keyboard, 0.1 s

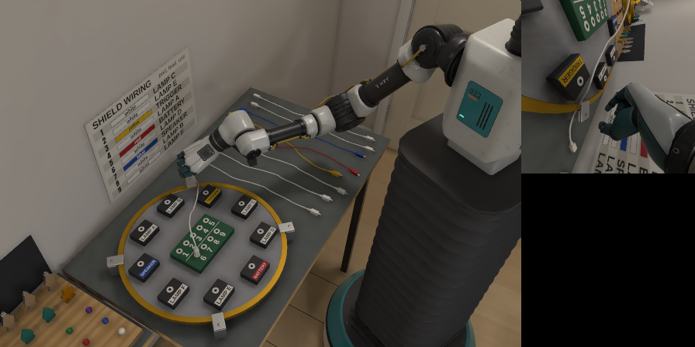R -217 1046 1013, -55 74 38, -58 -1 -82, 13, tips 15 27 124, 15 67 125, 6 44 74, -10 40 66, -21 40 59. Base. Camera 1142, 0 72 69, 100 0 0

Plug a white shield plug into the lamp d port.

> a3 f5 w15 e4
